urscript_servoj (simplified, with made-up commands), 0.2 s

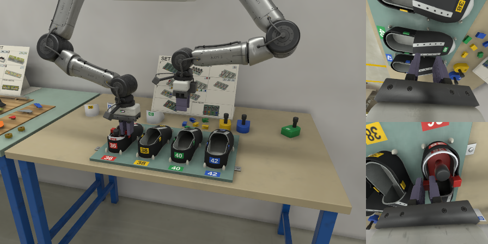R joints 22 22 -86 96 23 -77 81, 238 -37 82, 1 1 -100, 1 -100 -1, 14. L joints 25 45 -95 127 21 -81 1, 165 160 175, 0 0 -100, -100 0 0, 30. Torso joints 611. Base. Camera 1135 396 538, -89 -22 -39, -24 97 2
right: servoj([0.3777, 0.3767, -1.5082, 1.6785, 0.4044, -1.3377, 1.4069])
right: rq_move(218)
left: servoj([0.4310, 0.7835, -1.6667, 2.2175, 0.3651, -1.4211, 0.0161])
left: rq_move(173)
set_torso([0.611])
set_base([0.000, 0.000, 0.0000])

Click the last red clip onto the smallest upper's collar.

right: servoj([0.3788, 0.3805, -1.5065, 1.6889, 0.4054, -1.3466, 1.4075])
right: rq_move(255)
left: servoj([0.4317, 0.7827, -1.6662, 2.2181, 0.3646, -1.4228, 0.0166])
set_base([0.000, 0.000, 0.0004])
